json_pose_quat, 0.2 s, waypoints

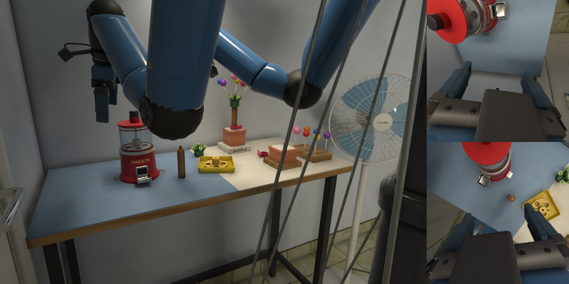R 515 22 257, 29 16 -94, 48 -88 0, 94. L 539 216 263, 33 0 -94, -81 50 -29, 94. Camera -177 426 373, 75 -59 -28, -62 -79 -1
{"right": {"position": [0.515, 0.022, 0.257], "rotation": [0.041, -0.955, -0.244, -0.162], "gripper": 0.094}, "left": {"position": [0.539, 0.216, 0.263], "rotation": [0.145, -0.490, 0.855, -0.085], "gripper": 0.094}}

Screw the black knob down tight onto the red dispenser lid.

{"left": {"position": [0.526, 0.228, 0.262], "rotation": [0.136, -0.502, 0.851, -0.074]}}
